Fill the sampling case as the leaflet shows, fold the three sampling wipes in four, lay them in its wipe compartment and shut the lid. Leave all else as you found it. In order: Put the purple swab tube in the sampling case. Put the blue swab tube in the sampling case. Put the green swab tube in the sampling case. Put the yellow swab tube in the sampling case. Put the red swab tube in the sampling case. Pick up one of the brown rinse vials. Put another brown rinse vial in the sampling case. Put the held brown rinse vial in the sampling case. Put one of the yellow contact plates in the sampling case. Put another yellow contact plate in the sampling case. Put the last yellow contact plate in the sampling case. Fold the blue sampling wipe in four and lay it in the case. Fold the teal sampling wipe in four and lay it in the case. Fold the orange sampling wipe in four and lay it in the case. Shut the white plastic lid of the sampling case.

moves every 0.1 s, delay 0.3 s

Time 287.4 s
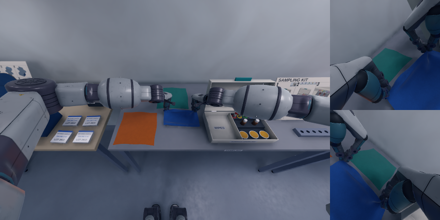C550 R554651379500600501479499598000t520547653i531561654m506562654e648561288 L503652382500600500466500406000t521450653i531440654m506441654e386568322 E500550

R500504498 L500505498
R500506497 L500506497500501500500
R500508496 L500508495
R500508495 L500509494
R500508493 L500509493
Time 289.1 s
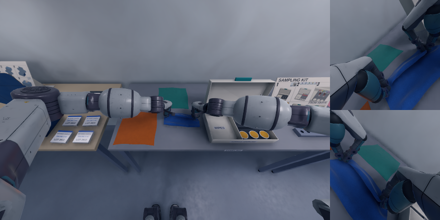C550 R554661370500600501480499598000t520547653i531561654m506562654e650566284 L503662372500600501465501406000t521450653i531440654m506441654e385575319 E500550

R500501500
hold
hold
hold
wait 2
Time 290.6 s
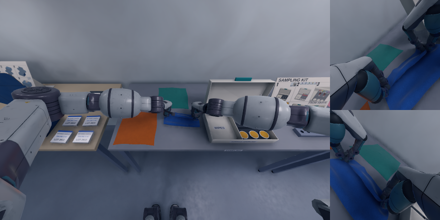C550 R554662371500600501480499598002t521547652i529568655m506571653e650566285 L503662373500600500465500406000t521452652i531432655m506431653e385575319 E500550

R500500503t500499500m500501500 L500500503
R500500504i500499500 L500500503
R500500504 L500500504
R500500503e499497503 L500500504
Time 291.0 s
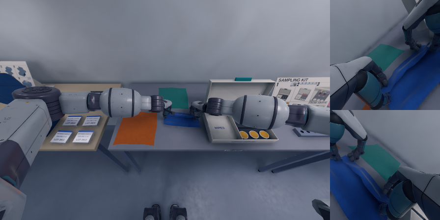C550 R554662372500600501480499598027t522534653i530582654m506582654e649566285 L503662375500600500465500406026t521465653i530419654m506419654e385575320 E500550

R500500503 L500500503
hold
hold
Le501497501
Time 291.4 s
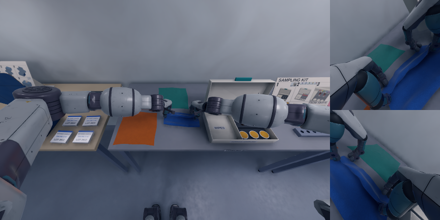C550 R554662374500600501480499598027t521534653i530582655m506582654e648566287 L503662376500600500465500406026t521466654i530419654m506419654e386575320 E500550

L500500500
hold
hold
R500498500 L500498500
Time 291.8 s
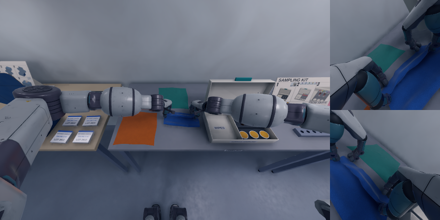C550 R554662374500600501480499598027t521534653i530582655m506582654e648566287 L503662376500600501465501406026t521466654i530419654m506419654e386574320 E500550

R500496500 L500496501
R500494500 L500494500
R500492500 L500492500
R500491500 L500490500501499500500
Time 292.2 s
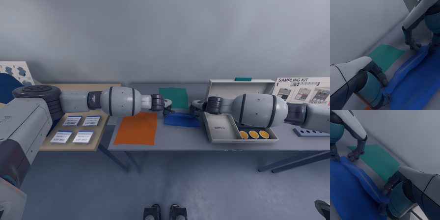C550 R554661374500600501480499598027t521534653i530582655m506582654e649565287 L503662376500600500465501406026t521466654i530419654m506419654e386574320 E500550

R500491500 L500491500
R500494500 L500494499
R500496500 L500496500
R500498500
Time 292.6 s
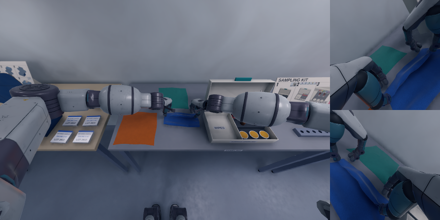C550 R554657374500600501479499598027t521534653i530581655m506582654e649564286 L503658376500600501466501406026t521466654i530419654m506419654e385572320 E500550

hold
hold
hold
R500501500 L500501499
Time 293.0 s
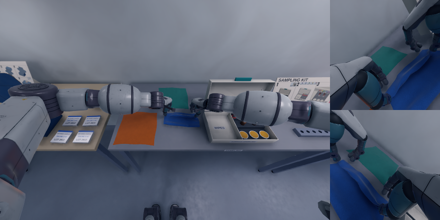C550 R554656374500600501480499598027t521534653i530581655m506582654e649563286 L503657376500600501466501406026t521466654i530419654m506419654e385572320 E500550

R500502499501500500500 L501502498500499500500
R500504497502500500500 L502504497501497500500
R500506496 L503505496502496499500
R500507496502499501500 L503506495502496499500e503507500
R499506496 L503506495502496499500
R500505497501500501500 L502505496501497500500
